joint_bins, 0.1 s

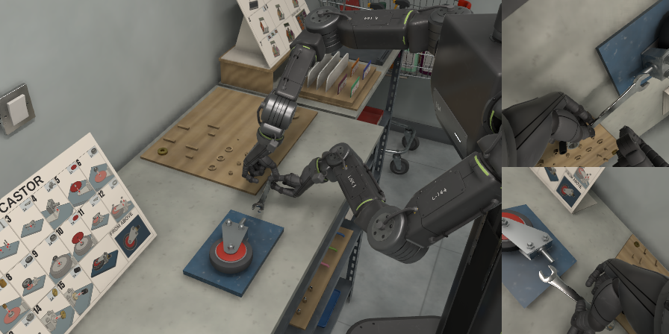R joints 78 38 -102 101 60 -70 93, 495 -125 98, -33 18 -93, 87 -33 -37, 15, tips 14 20 91, 14 59 91, 5 36 62, -9 34 56, -18 33 50. L joints 36 -1 -86 84 -14 -67 -106, 471 -163 71, 93 -37 0, 0 0 100, 0, tips 13 -34 105, 21 -46 106, 5 -46 105, -9 -36 47, -18 -35 43. Torso joints 839. Base. Camera 580 904 938, -4 -79 -61, -100 5 0

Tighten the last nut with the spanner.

131 127 128 127 127 133 115 48 128 128 128 128 128 128 128 128 128 128 128 128 128 128 128 128 129 128 128 129 129 128 0 128 128 128 128 128 128 128 128 128 128 128 128 128 128 128 128 128 128 128
